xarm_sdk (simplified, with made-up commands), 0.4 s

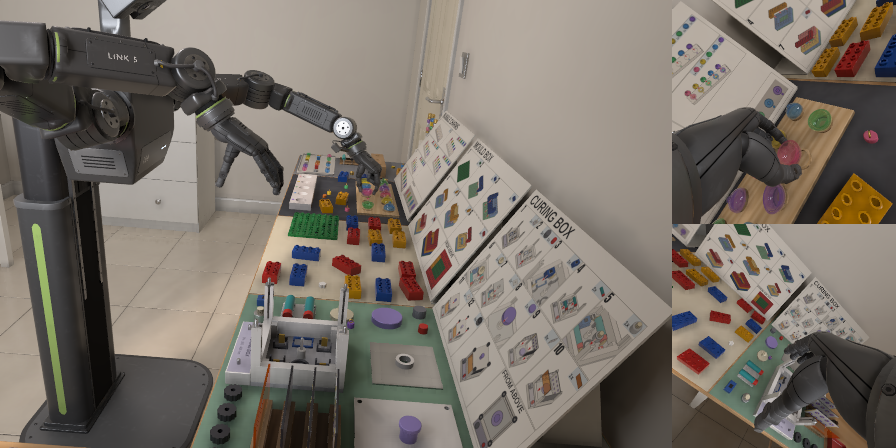R 397 -313 245, 0 0 -100, 100 0 0, 81, tips 13 -10 103, 18 89 104, 3 90 105, -11 90 102, -24 88 86. L 649 345 46, 0 0 -100, -92 39 0, 18, tips 13 -18 104, 13 -60 105, 5 -38 53, -8 -34 48, -18 -34 43. Base. Camera 545 -1159 515, 1 93 -36, 100 2 8
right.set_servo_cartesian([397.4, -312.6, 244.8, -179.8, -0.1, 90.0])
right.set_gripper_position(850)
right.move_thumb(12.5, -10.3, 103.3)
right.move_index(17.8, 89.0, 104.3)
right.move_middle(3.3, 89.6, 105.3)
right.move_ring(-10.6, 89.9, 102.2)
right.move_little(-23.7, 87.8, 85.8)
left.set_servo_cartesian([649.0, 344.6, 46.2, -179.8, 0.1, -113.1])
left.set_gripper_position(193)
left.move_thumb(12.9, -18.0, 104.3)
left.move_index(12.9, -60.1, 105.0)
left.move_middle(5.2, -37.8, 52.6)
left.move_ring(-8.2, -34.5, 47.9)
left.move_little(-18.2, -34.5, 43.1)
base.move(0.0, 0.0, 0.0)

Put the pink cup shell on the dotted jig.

right.set_servo_cartesian([397.0, -312.6, 244.9, -179.9, -0.1, 90.0])
left.set_servo_cartesian([587.2, 400.7, 93.4, -179.9, 0.0, -113.2])
left.set_gripper_position(34)
left.move_thumb(13.8, -27.1, 102.5)
left.move_index(14.0, -52.0, 103.7)
left.move_middle(5.2, -37.3, 53.1)
left.move_ring(-8.2, -34.6, 47.7)
left.move_little(-18.2, -35.5, 43.0)
base.move(0.0, -0.1, 0.0)
